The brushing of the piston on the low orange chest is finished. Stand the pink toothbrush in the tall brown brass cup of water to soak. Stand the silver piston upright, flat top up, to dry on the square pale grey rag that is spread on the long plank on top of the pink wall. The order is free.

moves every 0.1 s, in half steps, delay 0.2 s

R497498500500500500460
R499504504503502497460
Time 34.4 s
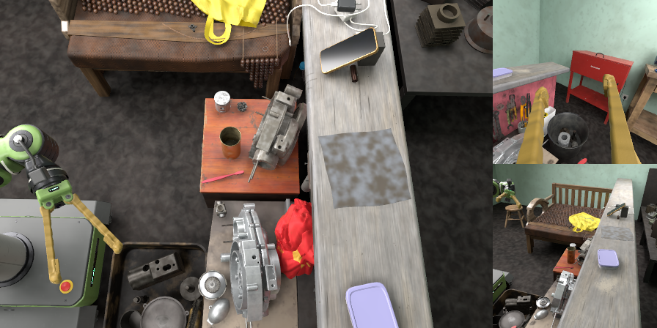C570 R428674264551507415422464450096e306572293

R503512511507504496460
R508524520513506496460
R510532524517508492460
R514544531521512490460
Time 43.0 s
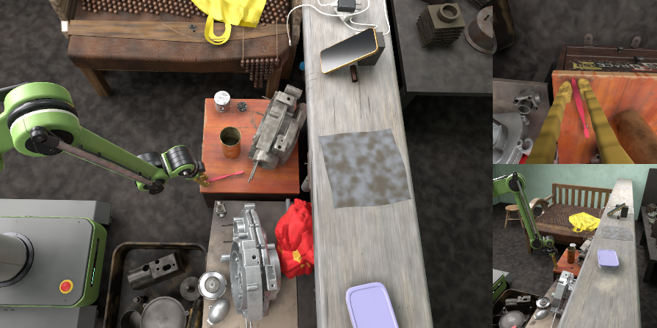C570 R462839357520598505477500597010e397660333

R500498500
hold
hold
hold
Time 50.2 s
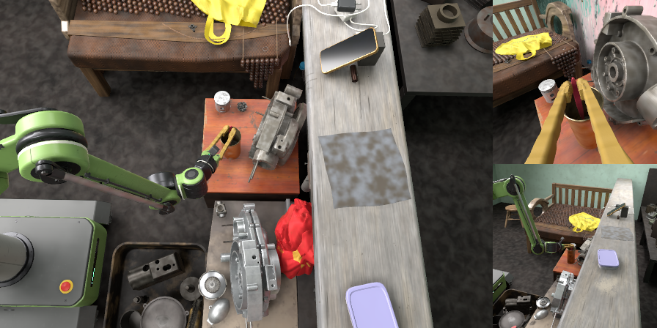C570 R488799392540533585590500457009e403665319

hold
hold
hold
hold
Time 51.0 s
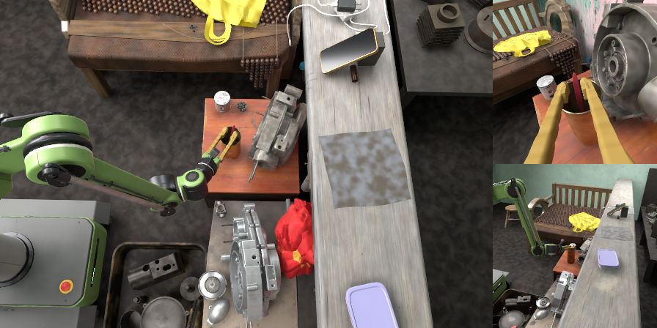C570 R487801392540534585590500457021e404666320

R494468491
R492452486
R490442487499500501540
R483436508494500506540
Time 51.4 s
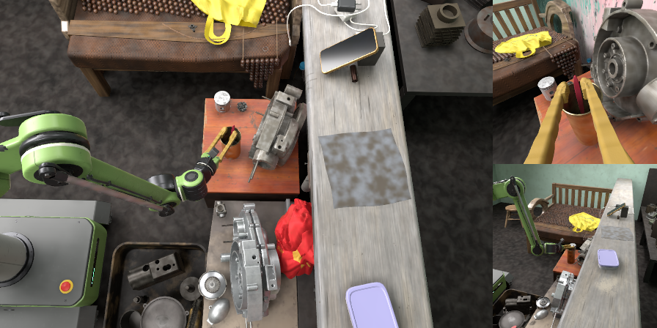C570 R487798391540534585590500457021e403663319

R479442538489502511540
R477466571484504515540
R480492590482506515540
R480504602480506514540
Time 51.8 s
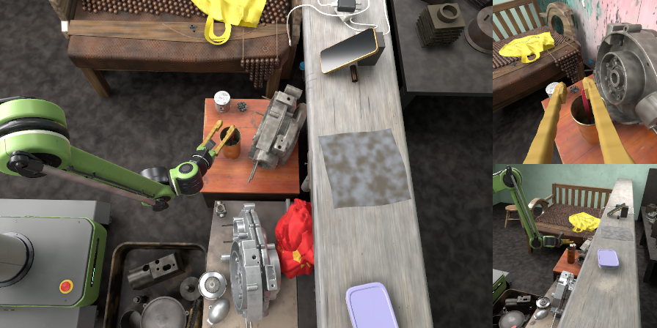C570 R484786393539539583590502457033e398648320

R478504603480508514540
R481508600483510511536
R481512597483510508500
R484532592483512506500
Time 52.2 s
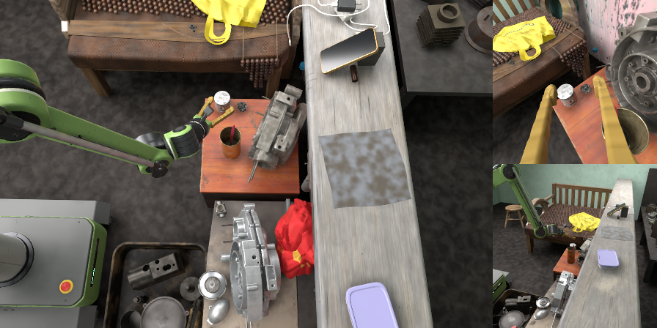C570 R479786414537555575588506452069e389641334

R487552581484514504500
R493570558486512503500
R497578534487510501500
R501574516492508500500
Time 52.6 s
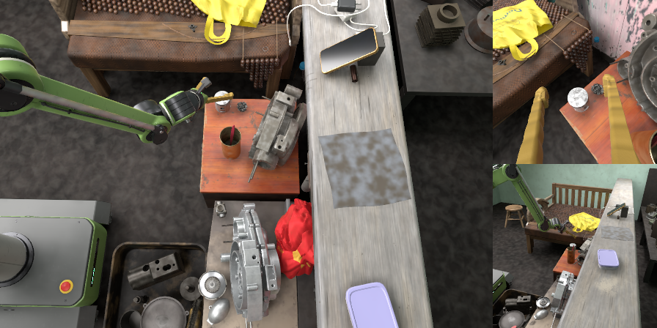C570 R476793434540566564583504444096e383645349

R501560507496506499500
R501544501497504500500
R500532503497502500500
R501516501
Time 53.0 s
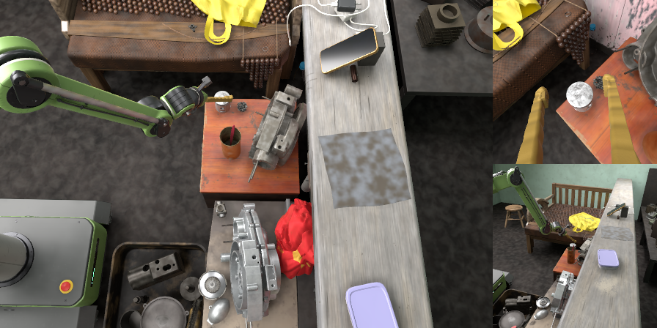C570 R477810438544570556579500439096e384659356

hold
hold
hold
R500506503
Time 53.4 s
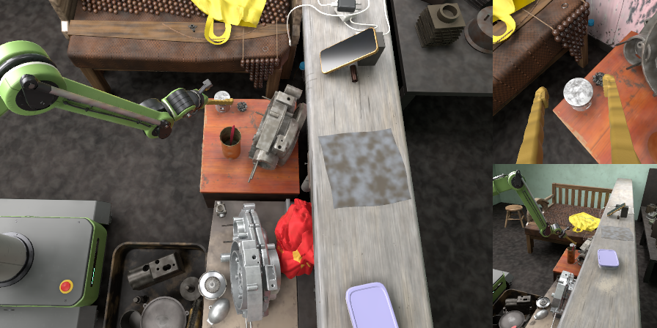C570 R477813439544571555579500438096e384661357

R503516506
R506524509
R508530509
R507538507
